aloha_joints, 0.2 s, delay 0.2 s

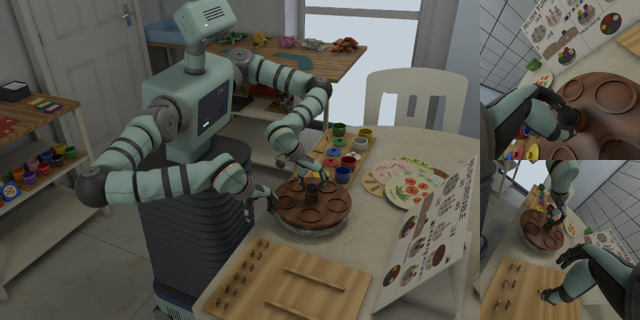R joints 26 90 -14 122 123 -66 -6, 420 -286 941, 0 0 -100, 51 86 0, 52, tips 13 7 105, 20 72 105, 5 72 105. L joints 88 24 -80 106 95 -132 169, 462 -13 861, 0 0 -100, -91 -40 0, 39, tips 13 -13 104, 20 -65 105, 5 -65 105. Torso joints 202. Base. Camera 819 -1021 1637, -44 72 -53, 87 48 -7
[1.530, 0.426, -1.393, 1.844, 1.650, -2.304, 2.948, 0.49, 0.013, -0.013, 0.104, 0.020, -0.065, 0.105, 0.005, -0.065, 0.105, 0.455, 1.574, -0.244, 2.129, 2.147, -1.146, -0.110, 0.64, 0.013, 0.007, 0.105, 0.020, 0.072, 0.105, 0.005, 0.072, 0.105, 0.202, 0.000, 0.000, 0.000]

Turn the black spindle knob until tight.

[1.509, 0.436, -1.375, 1.861, 1.599, -2.278, 2.868, 0.32, 0.013, -0.020, 0.105, 0.020, -0.057, 0.105, 0.005, -0.057, 0.105, 0.455, 1.574, -0.243, 2.129, 2.147, -1.146, -0.110, 0.64, 0.013, 0.007, 0.105, 0.020, 0.071, 0.105, 0.005, 0.072, 0.105, 0.202, 0.000, 0.000, 0.000]
